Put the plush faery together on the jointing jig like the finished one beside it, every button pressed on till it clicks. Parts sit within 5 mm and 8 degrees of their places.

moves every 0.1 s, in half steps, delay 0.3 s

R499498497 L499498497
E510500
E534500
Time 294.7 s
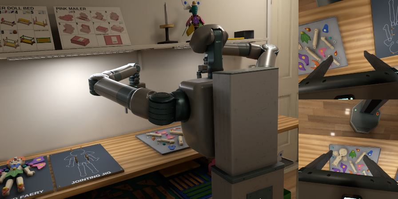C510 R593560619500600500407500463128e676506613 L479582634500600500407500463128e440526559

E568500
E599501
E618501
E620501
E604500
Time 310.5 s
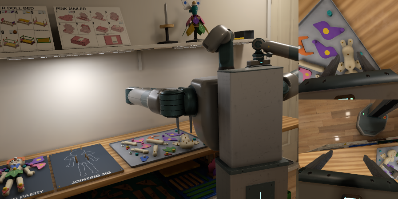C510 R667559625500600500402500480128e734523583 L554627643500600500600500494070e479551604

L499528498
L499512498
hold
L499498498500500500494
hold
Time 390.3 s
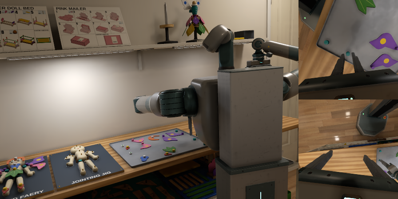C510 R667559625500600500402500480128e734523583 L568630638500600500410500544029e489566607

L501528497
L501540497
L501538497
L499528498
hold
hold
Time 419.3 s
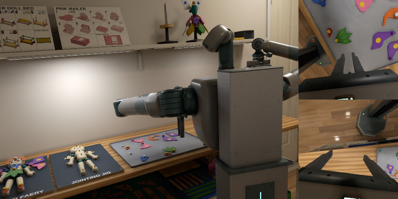C510 R667559625500600500402500480128e734523583 L548621610499600500482500598029e463565592

L619522511e610488545
L578538507
L540546503
L512536500
hold
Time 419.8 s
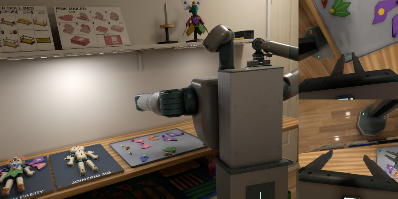C510 R667559625500600500402500480128e734523583 L578623614499600500482500598029e492562608

hold
hold
L499498498500502500500
hold
hold
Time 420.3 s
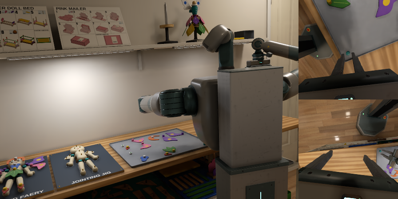C510 R667559625500600500402500480128e734523583 L581629614500600500482500598029e496566609

hold
hold
hold
L498500497
L495500496
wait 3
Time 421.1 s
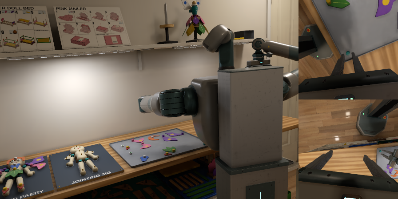C510 R667559625500600500402500480128e734523583 L581629614500600500483500598029e496566609

hold
L498512497
L500528496
L500538496
L499538498
L499526498
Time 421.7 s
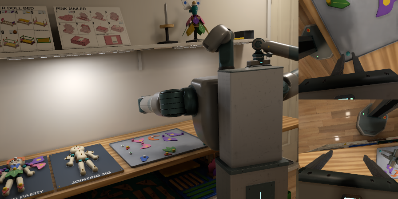C510 R667559625500600500402500480128e734523583 L580630614500600500483500598029e496567609

L499514498
hold
L499500498502500499471
hold
hold
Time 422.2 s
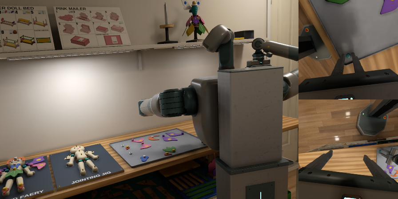C510 R667559625500600500402500480128e734523583 L580636614500600500483500598029e496571608

hold
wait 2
L499478498
L496454498
L488420496
L471402495500498500500
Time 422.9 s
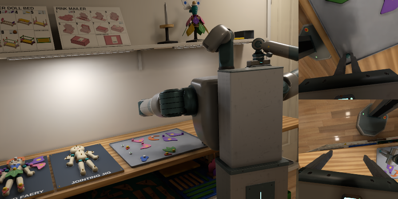C510 R667559625500600500402500480128e734523583 L580636614500600500483500598018e496571607

L429416493498494501500
L388446489498490501500
L358474487498488501500
L344490487500488500500
L341496486500486500500
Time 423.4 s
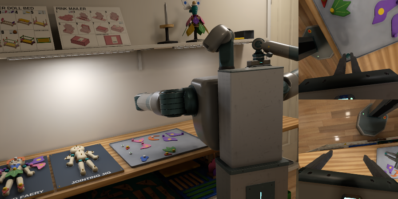C510 R667559625500600500402500480128e734523583 L573621613500600501481499598018e491562608

L343500485498486501500
L343500485498486501500
L343500485498486501500
L341498486500486500500e390484381
L343498485501486502500
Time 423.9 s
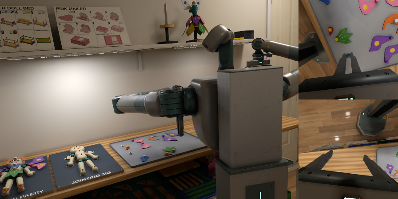C510 R667559625500600500402500480128e734523583 L540619611501600500471500596018e461560592

L343498485501486502500
L343500485501488502500
L341500486498486501500
L342498488498486501500
L342498488501486502500
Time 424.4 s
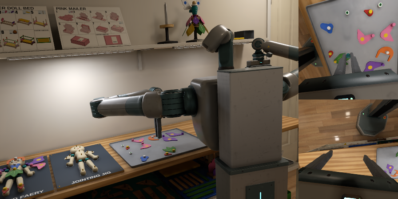C510 R667559625500600500402500480128e734523583 L507619609501600500462500592018e437558566

L344498487501486502500
L344500487501486502500e469482401
L343498485501486502500
L344498487501488502500
L344498487501488502500
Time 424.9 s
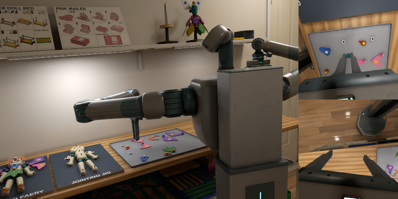C510 R667559625500600500402500480128e734523583 L473619607501600500452501588018e424555540

L344498487501486502500
L341498486501486502500
L344498487501486502500
L344498487499486503500
L351500487499486503500
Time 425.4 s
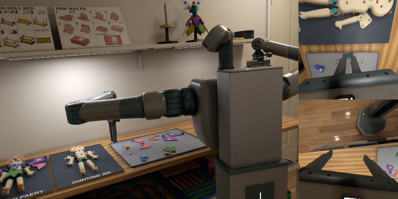C510 R667559625500600500402500480128e734523583 L439619604501600500444501583018e420553522

L365506487499488503500e500496500
L401518490
L437528495
L471524500502498503500
L491514501
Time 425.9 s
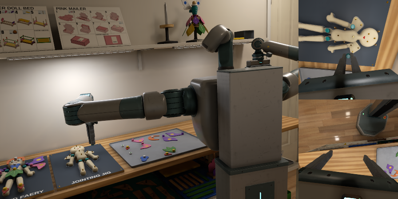C510 R667559625500600500402500480128e734523583 L407620602501600500436501577018e419552518

hold
L502498499500500500500
hold
L502498499
hold
hold
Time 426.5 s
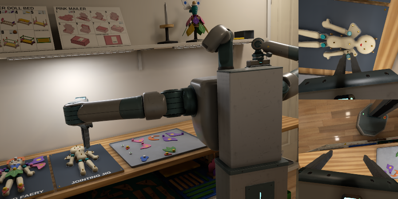C510 R667559625500600500402500480128e734523583 L402624602500600500435500576018e419553518

hold
hold
L504498500
hold
L504496500
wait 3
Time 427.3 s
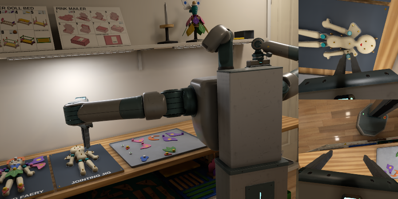C510 R667559625500600500402500480128e734523583 L402624602500600500435500576018e419553519

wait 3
L496504493
L492508488500502500500
L491514487
L493516490
L497516495
L499514498
